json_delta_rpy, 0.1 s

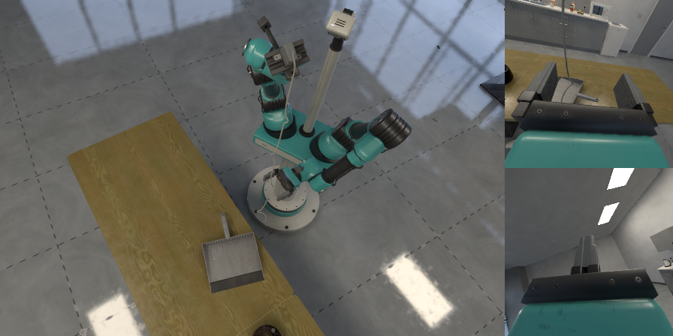R 585 18 1073, 56 28 78, 71 -64 -28, 0. L 521 41 347, 87 -49 3, -49 -87 0, 94. Camera 1162 210 1583, -47 -20 -86, -49 87 7

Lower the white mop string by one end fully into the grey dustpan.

{}
